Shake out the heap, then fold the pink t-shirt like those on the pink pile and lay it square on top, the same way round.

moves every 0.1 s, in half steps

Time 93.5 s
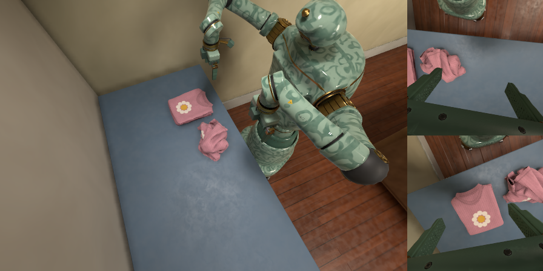C563 R508671428501600500526500404110e525623498 L549657340500600500526501403110e598615287

L502500500500500500460
L500502502500502500460
R502498500 L500508506498508502460
L498516510496514504468
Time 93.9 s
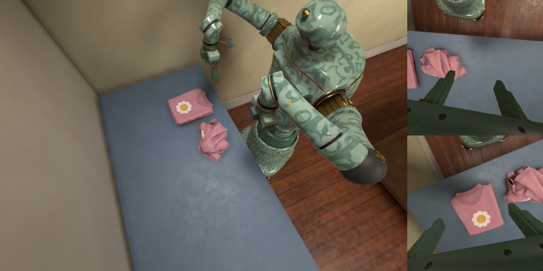C563 R508671428501600501526500404110e525623498 L549658341499600500522500403054e597615287

L498522512494520506500
L496526514494526506500
L495530518494530506500
L495534520494530508500
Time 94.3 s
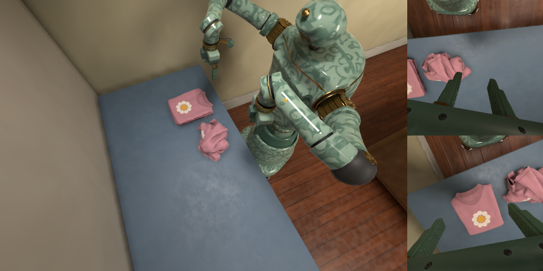C563 R508671428501600501526500404110e525623498 L548664344494600496504496400045e593617287

L495534520492530508500
L495534520492530508500
L495532518492532508500
L495532518494532508500
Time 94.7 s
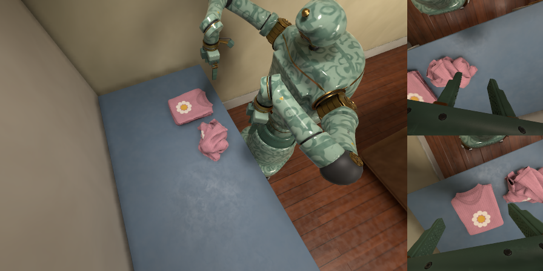C563 R508671428501600501526500404110e525623498 L547672348487599491482489402045e588621288

L495532520494530508500
L495534520492530508500
L495534520492530508500
L493532520492530508500
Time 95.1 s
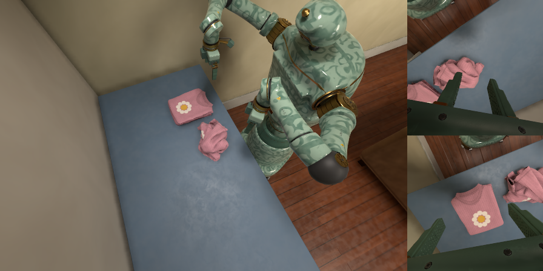C563 R508671428501600501526500404110e525623498 L546679352480597490462482409045e583625290

L493532520494530506500
L495532520494532506500
L495534520492532508500
L495532522492530508500
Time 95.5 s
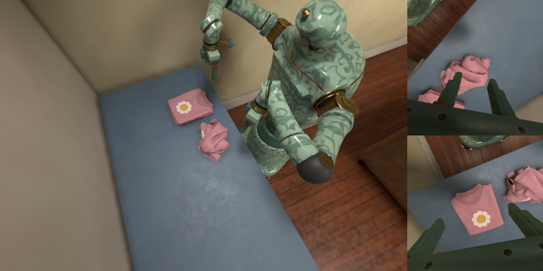C563 R508671428501600501526500404110e525623498 L544686356473596489443475421045e578631291

L495532522492530508500e474538509
L495532520494530508500
L495534520494532508500
L495534520492532508500
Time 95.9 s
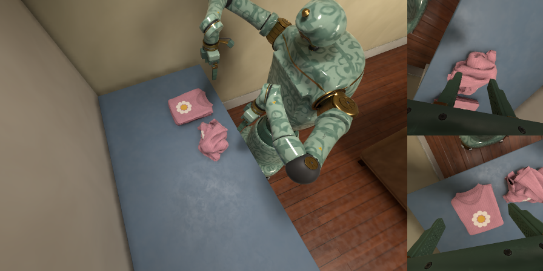C563 R508671428501600501526500404110e525623498 L543693361466594491429468437045e573639293

L495532522492530508500
L495532522492530508500
L495532522492530508500
L495534522494532508500
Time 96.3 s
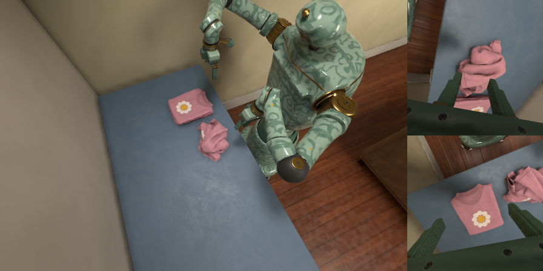C563 R508671428501600501526500404110e525623498 L542700365459591494419461456045e569646296

L495534522494532506500
L495532522492530506500
L495532522492530508500
L497534522492530508500
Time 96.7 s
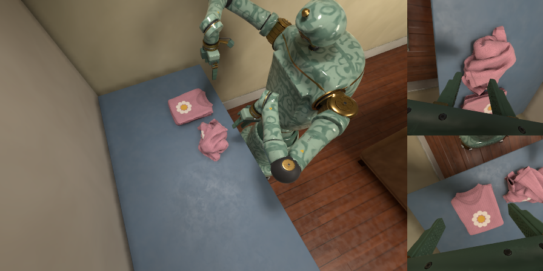C563 R508671428501600500526500404110e525623498 L540707370454589498414455478045e567655298

L497534522494530508500
L495532522494530508500
L495532522492532508500e506550504
L497532522492530508500
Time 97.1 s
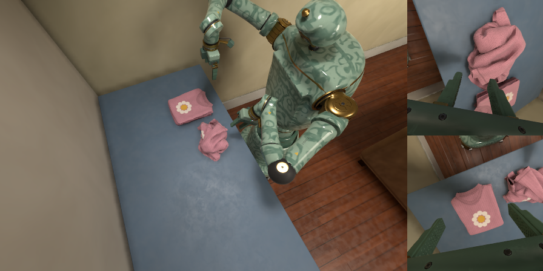C563 R508671428501600500526500404110e525623498 L539714374450586504414450500045e567665299

L497528520494526506500
L497522516496522504500
L500518512496518504500
L500510506498510504500
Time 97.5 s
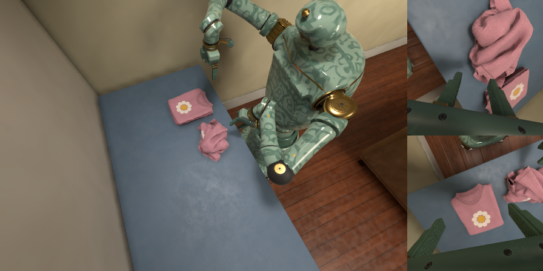C563 R508671428501600500526500404110e525623498 L539719377448585509416447514045e569671300

hold
hold
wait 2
L494506502
L488516504
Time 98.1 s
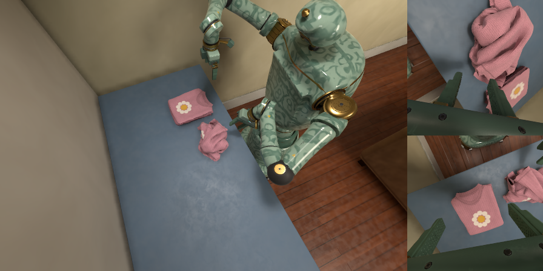C563 R508671428501600500526500404110e525623498 L538720377448585509417447514045e569672300

L480524503
L476526503
L474528503
L474528503
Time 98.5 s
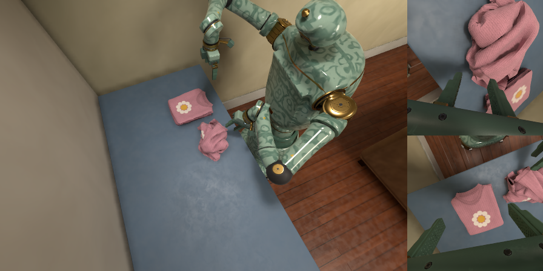C563 R508671428501600501526500404110e525623498 L533725378448585509416447514045e569675301

L474528505500502500500
L474528505
L478524503
L484518501
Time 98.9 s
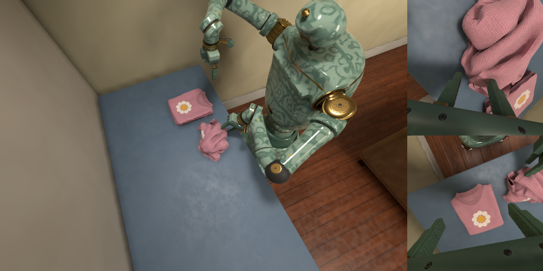C563 R508671428501600501526500404110e525623498 L528731379448585509416447515045e569678303

L490508502
hold
L500498500
hold
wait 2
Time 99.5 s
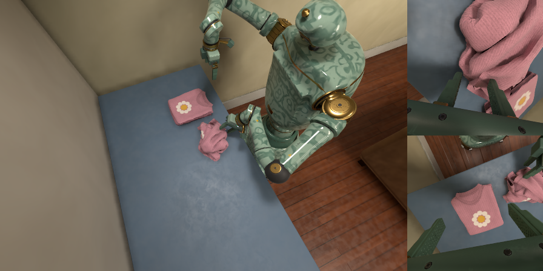C563 R508671428501600501526500404110e525623498 L526732379448585509417447515045e569678303

L502500500500500500490
L502500500500500500490
L502500500500500500490
L500498500500500500490
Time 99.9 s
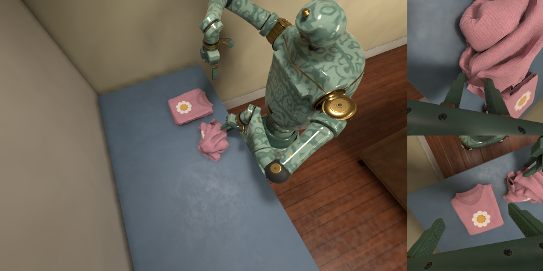C563 R508671428501600500526500404110e525623498 L526732379448585509417447515025e569679303

L500498500500500500490
L500498500500500500490
L502500500500500500490
L500500500500500500492
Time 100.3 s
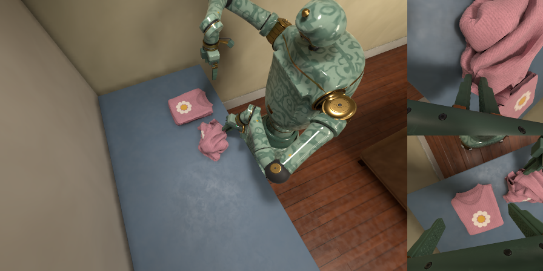C563 R508671428501600500526500404110e525623498 L526732379448585510417447515005e569678303

L500500500500500500493
hold
hold
L502498500
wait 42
L498486498
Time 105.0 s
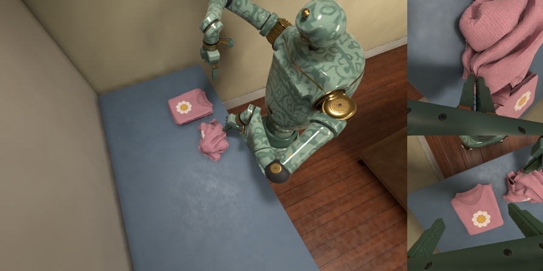C563 R508671428501600500526500404110e525623498 L526732379448585510416447515005e569678303

L496468494
L494450488
L492436486
L489422484
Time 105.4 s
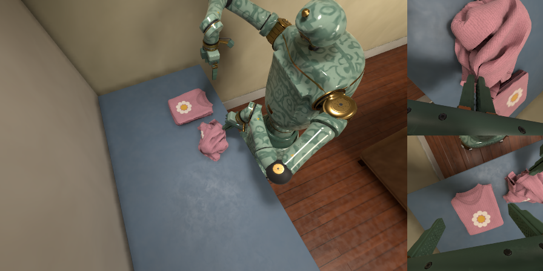C563 R508671428501600500526500404110e525623498 L525723377448585510417447515005e568672301

L487416480500498500500
L487412480
L489412480
L489412478
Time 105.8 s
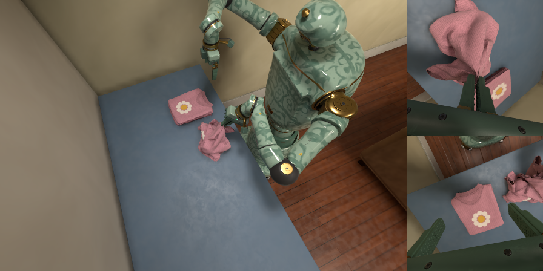C563 R508671428501600500526500404110e525623498 L522705373448585509416447514005e568660297

L487412478
L485412477500500504500
L485412477500500508500
L485412477502500512500
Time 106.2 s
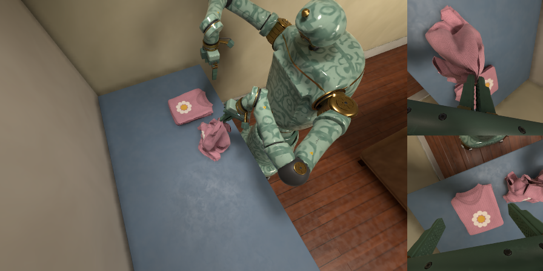C563 R508671428501600500526500404110e525623498 L520687368446583509418445515005e571648294

L485410477502500512500
L485410477502500512500
L485410475502500512500
L487412476502500512500
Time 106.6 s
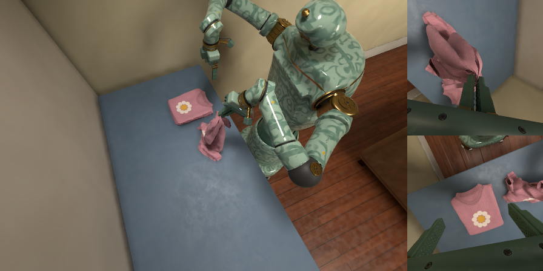C563 R508671428501600500526500404110e525623498 L516668363439578511423438514005e576640291

L487412476504498512500
L485412477504498512500
L485410475502500514500
L485410475502500514500
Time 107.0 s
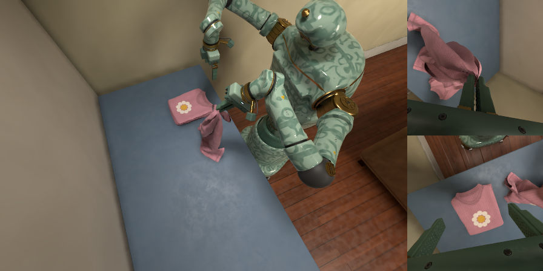C563 R508671428501600500526500404110e525623498 L513650358432572512429431512005e580633289

L485410475502500512500
L485412475502500512500
L487412476502500512500
L487410474502500512500
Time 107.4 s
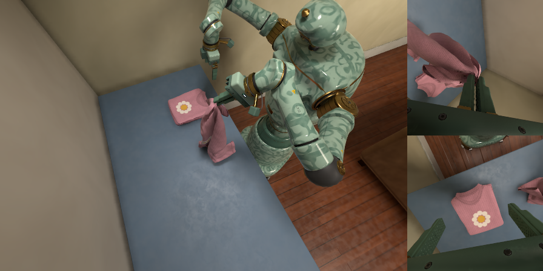C563 R508671428501600501526500404110e525623498 L510632353426566513435425511005e582628289

L487412474502500512500
L485412473502500514500
L485410473502500514500
L487410474502500514500
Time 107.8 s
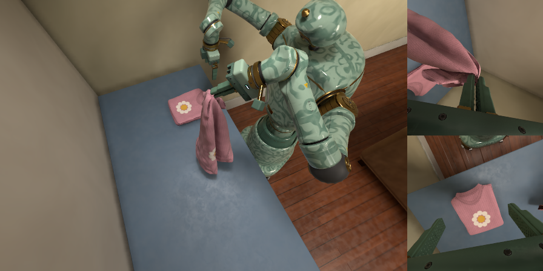C563 R508671428501600501526500404110e525623498 L507614347421560514441420511005e583623290

L487412474504498514500
L487420476502498512500
L489426478502500510500
L493442482502500508500
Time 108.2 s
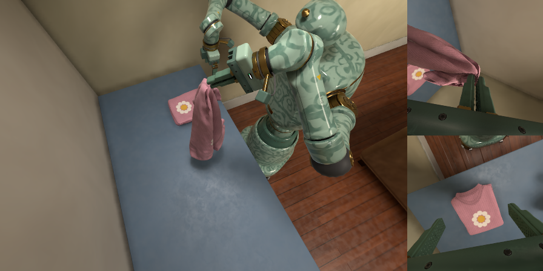C563 R508671428501600501526500404110e525623498 L504597342416553515448415509005e583618293

L496458488502500508500
L498478494
hold
L500498500
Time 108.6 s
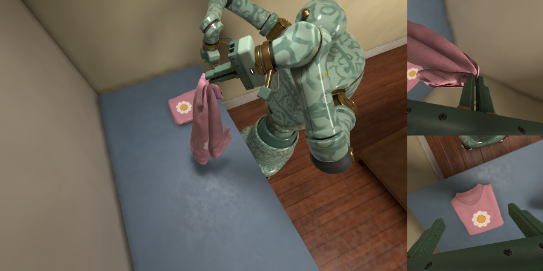C563 R508671428501600501526500404110e525623498 L503591340415550515451414509005e582617294

hold
hold
hold
hold
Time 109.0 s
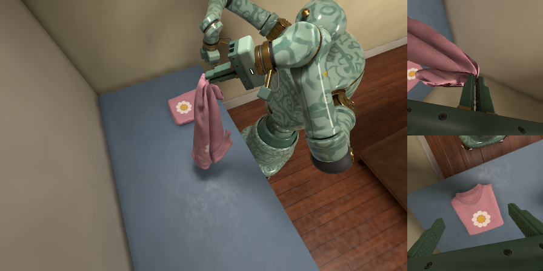C563 R508671428501600501526500404110e525623498 L503591340415550515451413508005e582617294

hold
L502498500
hold
hold
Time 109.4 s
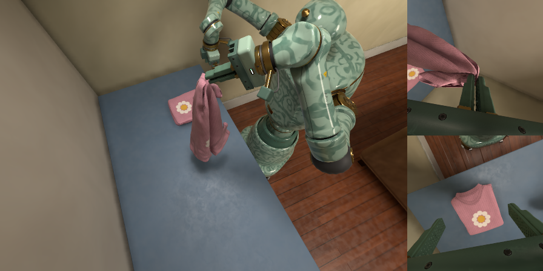C563 R508671428501600501526500404110e525623498 L503591340415550515451413508005e582617294

hold
hold
hold
hold
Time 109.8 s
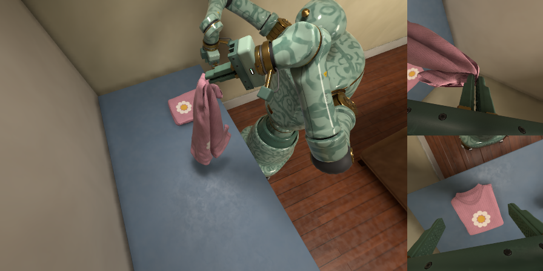C563 R508671428501600501526500404110e525623498 L503591340415550515451413508005e582617294

hold
hold
hold
hold
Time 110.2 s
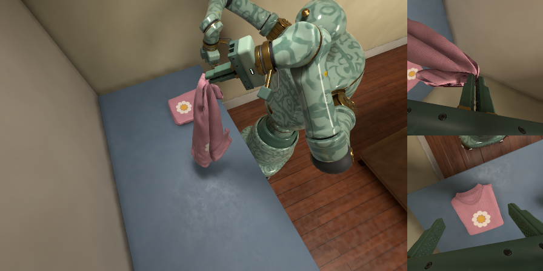C563 R508671428501600501526500404110e525623498 L503591340415550515451413508005e582617294

hold
hold
hold
hold
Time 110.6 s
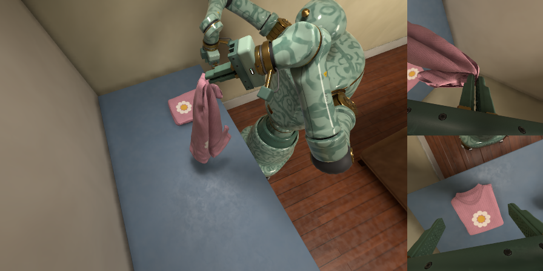C563 R508671428501600501526500404110e525623498 L503591340415550515451413508005e582617294

hold
hold
hold
hold
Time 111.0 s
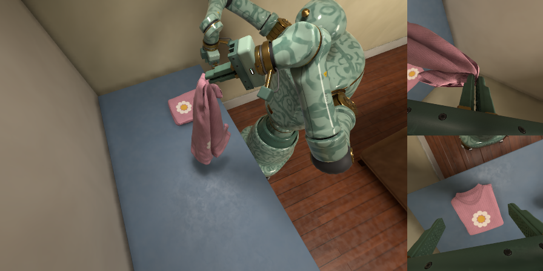C563 R508671428501600501526500404110e525623498 L503591340415550515451413508005e582617294

hold
hold
hold
hold
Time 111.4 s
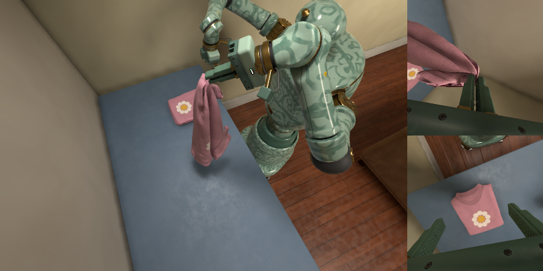C563 R508671428501600501526500404110e525623498 L503591340415550515451413508005e582617294

hold
hold
hold
hold
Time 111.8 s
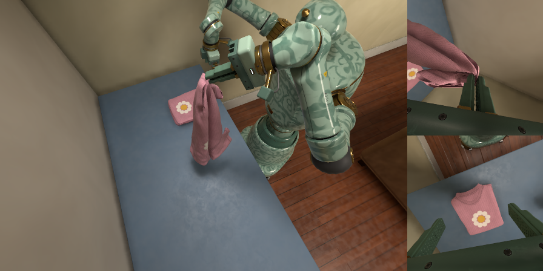C563 R508671428501600501526500404110e525623498 L503591340415550515451413508005e582617294

hold
hold
hold
hold
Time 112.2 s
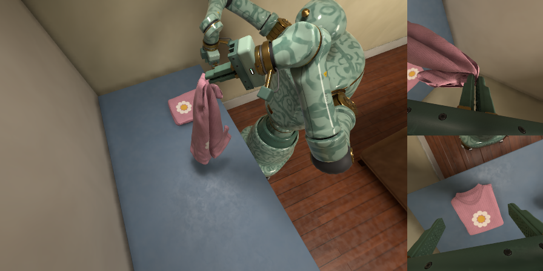C563 R508671428501600501526500404110e525623498 L503591340415550515451413508005e582617294

hold
hold
hold
hold
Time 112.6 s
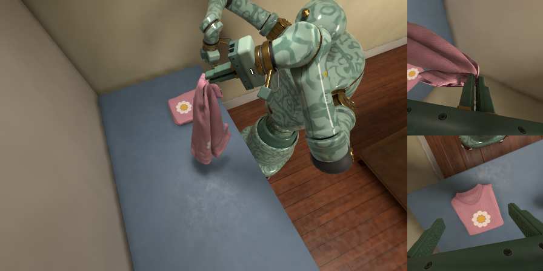C563 R508671428501600501526500404110e525623498 L503591340415550515451413508005e582617294

hold
hold
hold
hold
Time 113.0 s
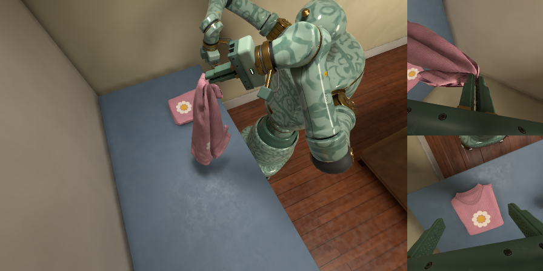C563 R508671428501600501526500404110e525623498 L503591340415550515451413508005e582617294

hold
hold
hold
hold
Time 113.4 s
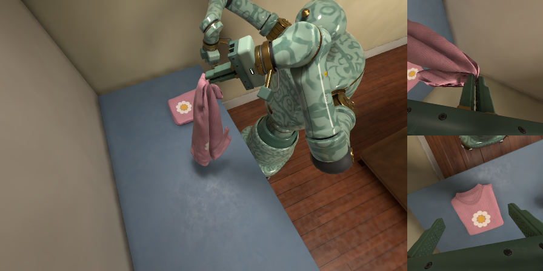C563 R508671428501600501526500404110e525623498 L503591340415550515451413508005e582617294

hold
hold
hold
hold
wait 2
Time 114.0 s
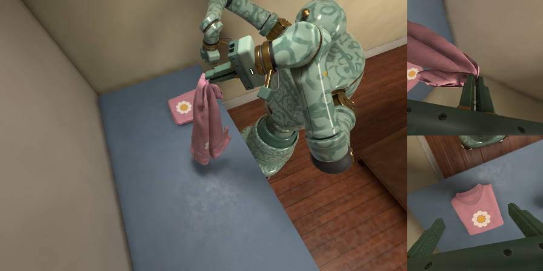C563 R508671428501600501526500404110e525623498 L503591340415550515451413508005e582617294

hold
hold
hold
L486446508
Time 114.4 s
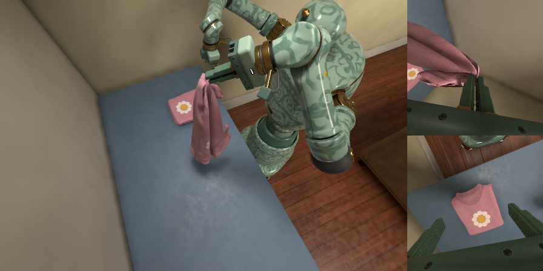C563 R508671428501600501526500404110e525623498 L503591340415550515451413508005e582617294

L469392515
L461364523
L473424527
L493530534
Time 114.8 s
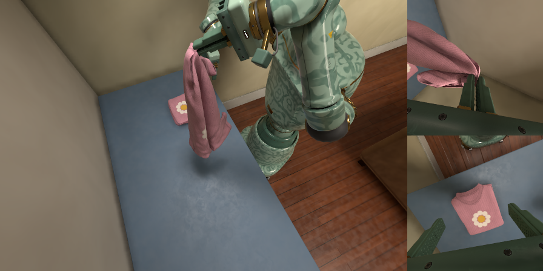C563 R508671428501600500526500404110e525623498 L496571344415551515450414509005e577603311

L507612534
L505604532
L487508530
L473416527
